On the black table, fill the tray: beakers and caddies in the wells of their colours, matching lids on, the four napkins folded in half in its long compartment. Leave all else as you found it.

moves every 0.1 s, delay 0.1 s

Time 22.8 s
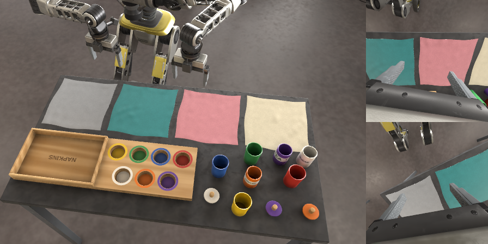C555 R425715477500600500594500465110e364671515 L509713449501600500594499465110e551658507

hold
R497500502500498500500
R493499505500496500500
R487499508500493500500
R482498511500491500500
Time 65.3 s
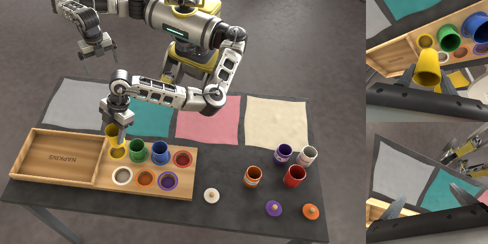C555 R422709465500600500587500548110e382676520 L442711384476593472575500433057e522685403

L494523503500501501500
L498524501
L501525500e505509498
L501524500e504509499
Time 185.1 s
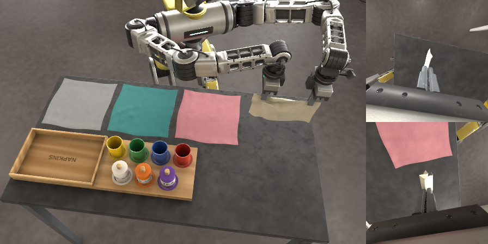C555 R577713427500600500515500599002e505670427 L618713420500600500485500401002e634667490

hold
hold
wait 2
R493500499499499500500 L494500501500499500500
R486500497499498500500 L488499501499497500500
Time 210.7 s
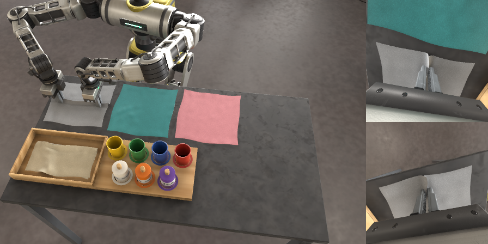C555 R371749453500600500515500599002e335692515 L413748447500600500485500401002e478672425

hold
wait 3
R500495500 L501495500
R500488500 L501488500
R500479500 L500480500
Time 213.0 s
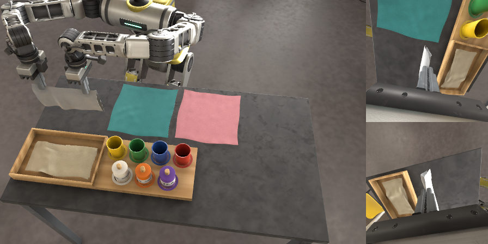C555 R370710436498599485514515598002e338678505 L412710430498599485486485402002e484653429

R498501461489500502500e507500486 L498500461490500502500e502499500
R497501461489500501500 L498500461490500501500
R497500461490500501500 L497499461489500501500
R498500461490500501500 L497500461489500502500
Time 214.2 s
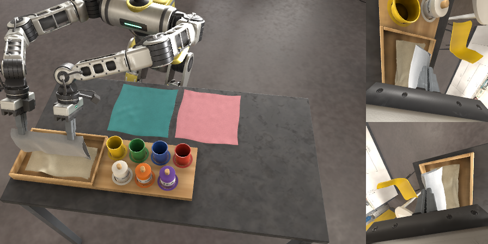C555 R366710383492581442511558580002e351682482 L408710377492581442489442420002e482658428

R498500464490500501500 L498500464490500502500
R499500468491500501500e514501486 L498500469491500501500
R499500474492500501500 L498500474493500501500
R498499481494500501500 L499500481495500501500
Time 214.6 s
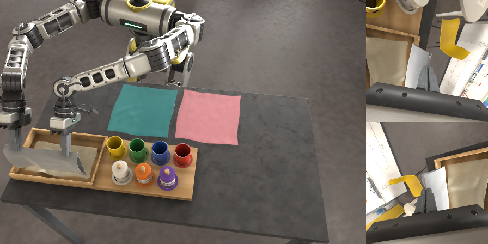C555 R365710369491573432510568572002e357683476 L407710364491573433490432427002e479663427

R499500487496500501500 L500500487496500501500
R500500493
hold
hold
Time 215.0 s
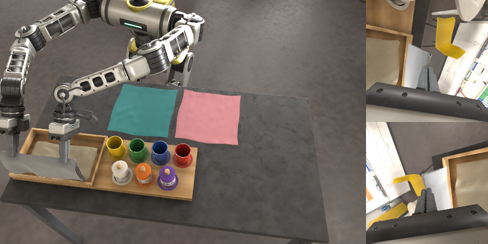C555 R365710366490571430509571570002e359683475 L407710360490571430491429430002e478664427

hold
hold
hold
hold
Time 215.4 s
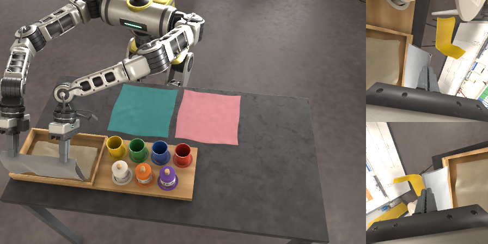C555 R365710366490571430509571570002e359683475 L407710360490571430491429430002e478664427

hold
hold
hold
R500506501 L500506500
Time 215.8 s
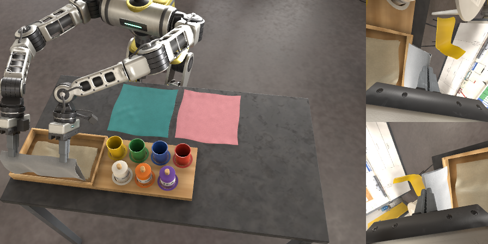C555 R365710366490571430509571570002e359683475 L407710360490571430491429430002e478664427

R500513502 L500513501
R500518503500499499500 L500518502
R501518505 L500519504e499502500
R502518509 L501518508e500501499
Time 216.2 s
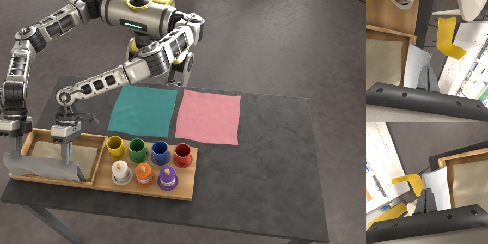C555 R365716367491571430509571570002e358686476 L407716361490571430491429430002e478666427

R501516512 L501515512
R502513514 L502513515
R502512516 L502512516500499499500
R502512517 L503511516
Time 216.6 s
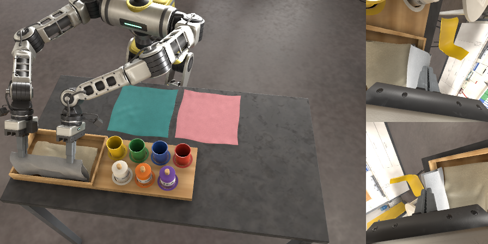C555 R366722372491571430509571570002e354690480 L408722366490571430491429430002e480666426

R502513516 L502512516
R502512515 L502512516
R502512515 L502513516
R501513516 L502513516
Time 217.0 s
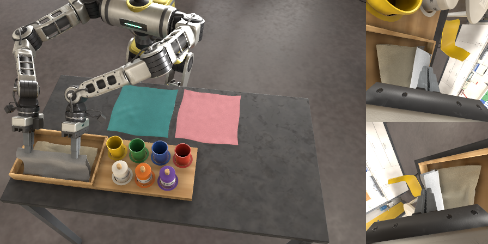C555 R367728379491571430509571570002e349693485 L409727373491571430491429430002e480666426

R502513515 L502513515e500498501
R502514515 L502513515
R501513515 L501513515
R502512513e494503510 L501513514
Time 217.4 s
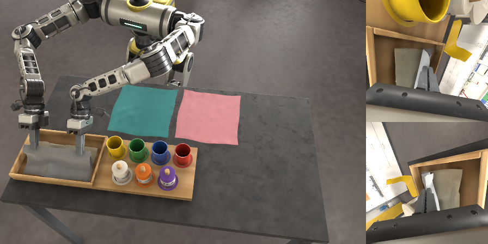C555 R368733386491571430509571570002e346695491 L410733380491571430491429430002e480666426

R501510511e495501508 L501511512
R501509511e496502507 L502510511
R501509510e496503508 L502509510
R502510510 L501508509
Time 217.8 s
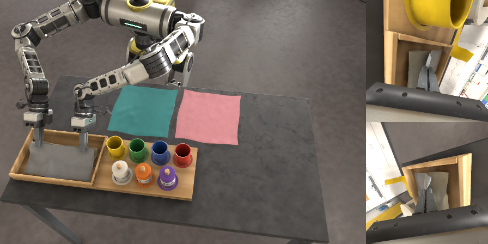C555 R368738391491571430509571570002e343697495 L410738385491571430491429430002e480667426

R501510510 L501509509
R501508509 L501508509
R501506507 L501507507
R500504504 L500504504
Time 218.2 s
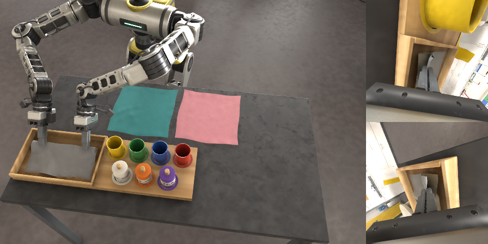C555 R369741395491571430509571570002e342698498 L411741389491571430491429430002e479668426

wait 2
L500500500
hold
R500499499500500500516 L500500500500500500516
R500498498 L500498499500501500500
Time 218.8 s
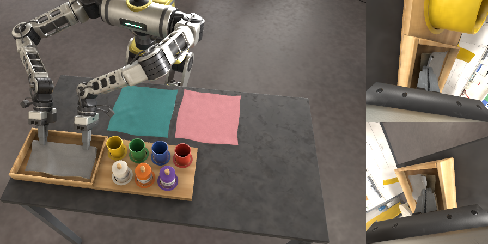C555 R369742396491571430509571570002e342699499 L411742390491571430491429430005e479668426

R500497497500501501500 L500496498
R500497498
R500499499
hold
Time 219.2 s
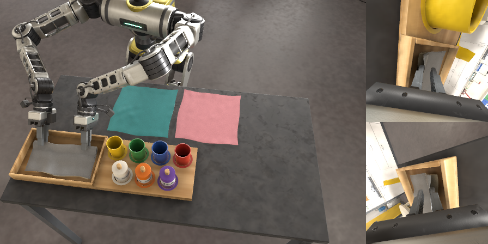C555 R369741395490571430509571570018e342698498 L411741389491571430490429430018e479668426

hold
R501496504 L501496503
R501492508 L501492507
R500490509 L501490509500500501500
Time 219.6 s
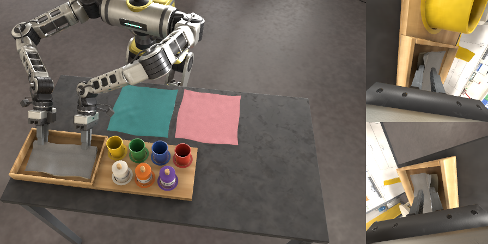C555 R369740396490571430509571570018e342698498 L411740390491571430490429430018e479667426

R501491509500499500500 L501490508
R502490509 L502490508
R502490509500500500503 L502490509501500500503
R503490510502500499500 L503490510503500500500
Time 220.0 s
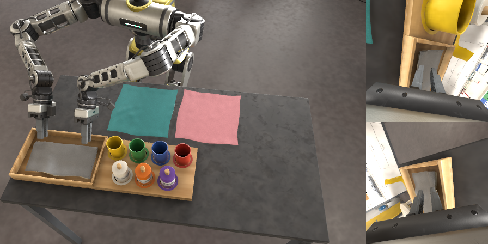C555 R370736400491571430509571570018e340696501 L412736394490571430491429430018e481664426

R505490512505501499508 L505490511505500499505
R508488516508501499500 L508488515508501498500e511487501
R511486520510501498514 L511486518510502498506e515485500
R512485522512502498500 L512485519511502499500
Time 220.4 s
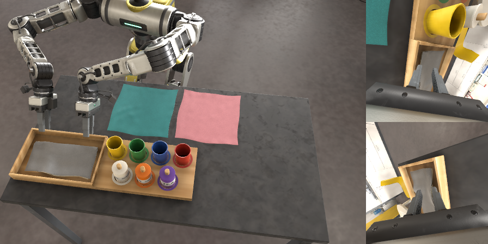C555 R372731406491577436511564576032e339693502 L415731400491577437489436424032e484660426

R513486522512502499506 L512486519512502498506
R515488521512502499500 L513488518512502498500
R516490520512502498504 L516490517512501498504
R521493520512501498500 L521493518511501498500
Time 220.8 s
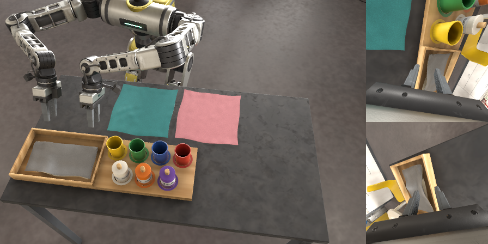C555 R378725415492587451515550585042e340688500 L420725408491587451485451414042e492656425

R526496521511500498503e507490486 L526496520511501498500
R533500521510500499500 L534501521510500498500
R539504521510500499500 L540505521509499499505e534498499
R543508520510499498500 L542508521509499499500
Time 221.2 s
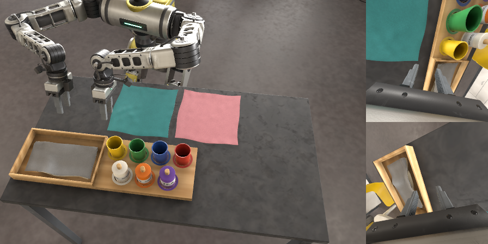C555 R391724424494593465516535592045e343684494 L433724416493594465483465408047e504655423

R543509519509499498505 L543509520510499498503
R543510519509499499500 L543510520510499498500
R543509519509499499503 L543510520509499498503
R543509519509499498500 L544510520509499498500
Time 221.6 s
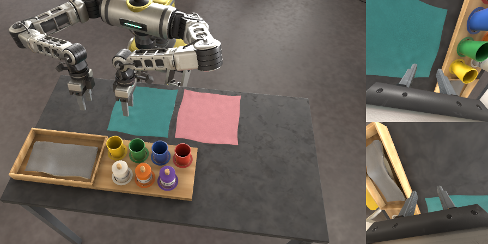C555 R412728433496598480516521597053e353685481 L454728426496598480484480403053e525657424

R543509519510500498503 L543509519509499498503e542509509
R543510518510500498500 L543509519510499498500e541511512
R541510517509499499500 L541510519509499498500e540512514
R535512515508499499500 L535513517508500498500
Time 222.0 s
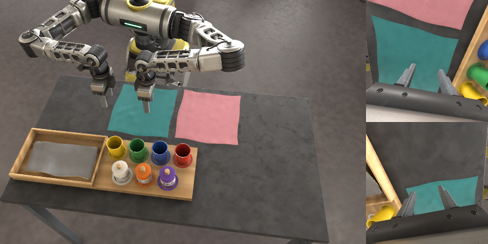C555 R428732440499600492516508598056e362687473 L471732433498600492485492401056e539661427

R528515513506499499500 L528515513507500499500
R517521508504500499500e511508494 L518520508
R509524504501500499503e506511498 L509524504501500499503
R503523501e501513501 L503523501500500499500
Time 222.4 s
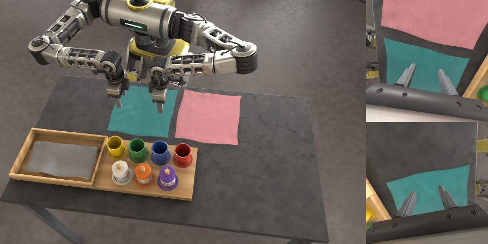C555 R439739445499600500515500599057e371690467 L481740438499600500485500401056e551667431

R501519500e501510501 L501519500
R500514500 L500514500
R500510500 L499510500
R499507500 L500507500
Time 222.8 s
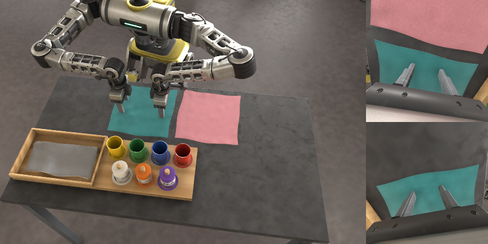C555 R440747445500600500515500599059e371695467 L482747438500600500485500401059e550671430

R499506499 L500506500
R500504500 L500504500
R500502500 L500503500500500500497
R500502500500500500497 L500503500501500500496
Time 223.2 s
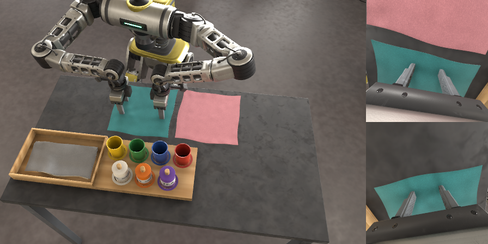C555 R439749445500600500515500599059e371696467 L482749438500600500485500401057e550672429

hold
hold
L500503500500500500503
hold
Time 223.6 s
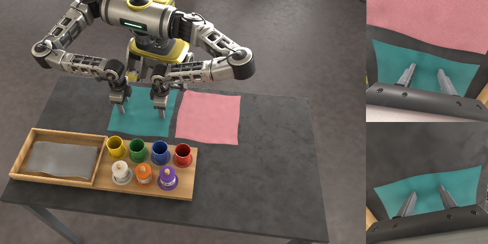C555 R439749445500600500515500599056e371696467 L482749438500600500485500401056e550672429

hold
R500502499500500500493 L500503501501500501490
L500503501501500501490
hold
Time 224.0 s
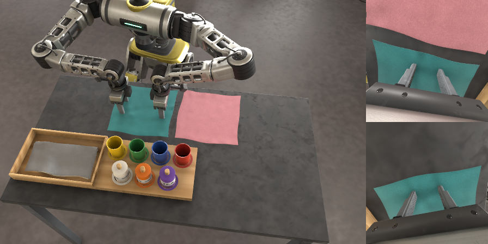C555 R439749445500600500515500599050e371696467 L481748438499600500485500401049e550672429

hold
R500502500499500500490 L500503501500500500492
R500502500499500500490
R500502499500500500500
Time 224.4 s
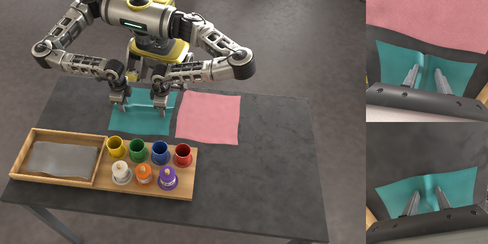C555 R439749445500600500515500599040e371696467 L481748438499600499485499401041e550672429

R500502499500500500493 L500503500501499500490
L500503500501499500490
L500503500500500500500
R500502499500500500490 L500503500500500500493
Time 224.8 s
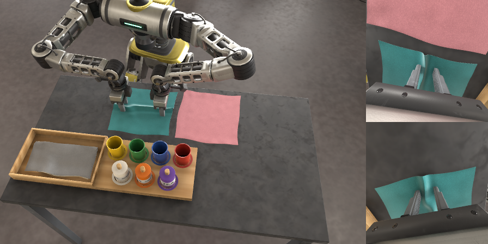C555 R439749445500600500514500599033e371696467 L481748438499600500485500401031e550672429

R500502499500500500490
hold
hold
R500502499500500500492 L500503499500500500490
L500503499500500500490
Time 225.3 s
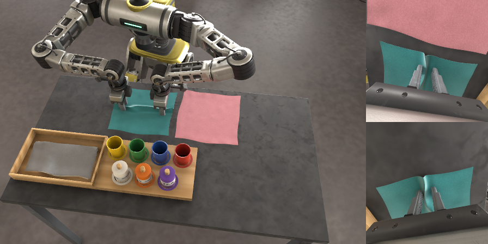C555 R440749445500600500514500599023e371696467 L481749438500600500485500401025e550672429

hold
R500502499499500500493 L501503499500500500494
hold
hold
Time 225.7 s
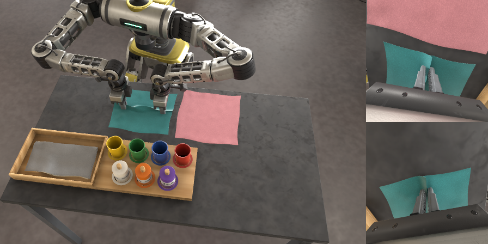C555 R440749445500600500514500599008e371696467 L481748438499600500485500401010e550672429

hold
R499502500500500500495 L500503499500500500495
L500503499500500500495
hold
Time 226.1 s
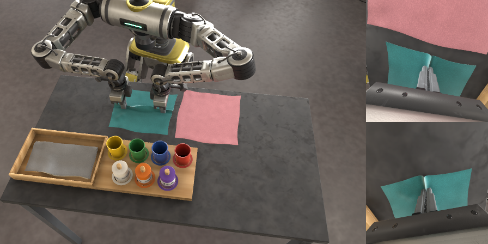C555 R440749445501600499514501599002e371696467 L481749439499600500485500401002e550672429

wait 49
R500495500 L500497498
R500488500 L500489498
R500480500 L500480499
R500475501 L501475501
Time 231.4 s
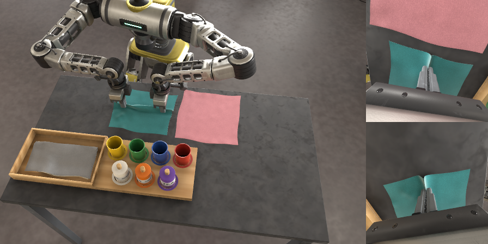C555 R439745445500600499514500599002e371695467 L481745438499600500485500401002e550671430

R500473500 L501474501e504486507
R500473500 L500473500
R500473500 L500473500
R500473500 L500473500
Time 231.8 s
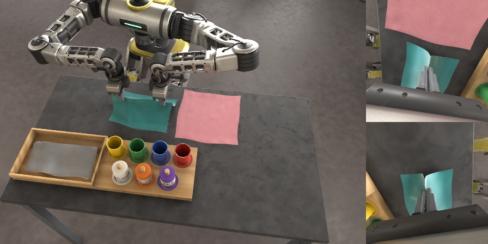C555 R439734445500600499514501599002e371689467 L482734438499600500485500401002e552666433

R500474500 L500474500
R500474500e502475500 L500474499
R499473500e500469502 L499473499
R497473499e500473503 L498473499
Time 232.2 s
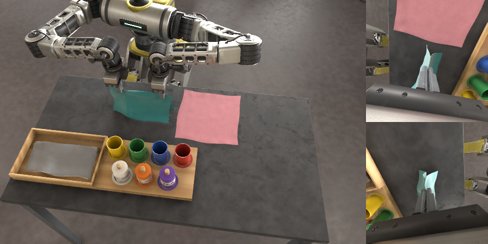C555 R439722445500600499514501599002e372681466 L482722438499600500485500401002e554662435

R492476497500500500500e495478506 L493476497
R486479494499500500500e492478509 L486479494499500500500
R477484491496500501500e484484513 L477484491496499500500
R469490488494500501500 L470490488494499500500
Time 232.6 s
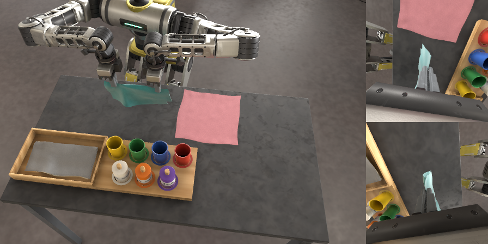C555 R435712443500600498514502599002e369670469 L477712436499600498485498401002e551657435

R465496485493500501500 L465495486493500501500
R464498484494500501500 L464499485493500501500
R464499485494500501500 L464500485494499501500e465488491
R463499485493500501500 L463499485494500501500e465488494
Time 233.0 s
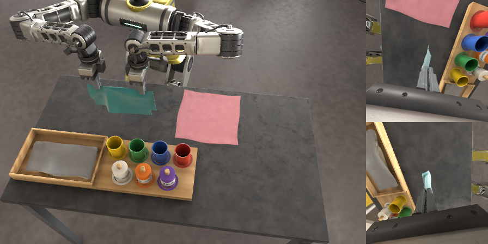C555 R420710437499599489514511598002e360670476 L462710430498599489486488402002e537651430

R463500485493500501500 L464499485493500501500
R464499485494500501500 L464499485493500502500
R464499485494500501500 L464499485494500502500
R464499485493499502500 L464499485494499501500
